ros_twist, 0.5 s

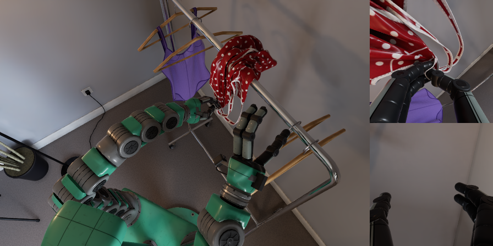R 357 -282 1711, 94 -3 33, -27 53 80, 113, tips 0 -81 143, 12 49 147, -12 49 147. L 545 -70 1330, 72 -42 -56, -68 -24 -69, 0, tips 0 -3 142, 12 -3 147, -12 -2 147. Camera 91 -286 2202, 35 29 -89, 46 -88 -11

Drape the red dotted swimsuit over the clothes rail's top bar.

right_twist: {linear: {x: 0.000, y: 0.000, z: 0.000}, angular: {x: 0.00, y: 0.00, z: 0.00}}
right_gripper: {position: 0.113}
right_thumb: {thumb_x: 0.000, thumb_y: 0.000, thumb_z: 0.000}
right_index: {index_x: 0.000, index_y: 0.000, index_z: 0.000}
right_middle: {middle_x: 0.000, middle_y: 0.000, middle_z: 0.000}
left_twist: {linear: {x: -0.006, y: 0.003, z: 0.015}, angular: {x: 0.09, y: -0.02, z: -0.04}}
left_gripper: {position: 0.000}
left_thumb: {thumb_x: 0.000, thumb_y: 0.000, thumb_z: 0.000}
left_index: {index_x: 0.000, index_y: 0.000, index_z: 0.000}
left_middle: {middle_x: 0.000, middle_y: 0.000, middle_z: 0.000}
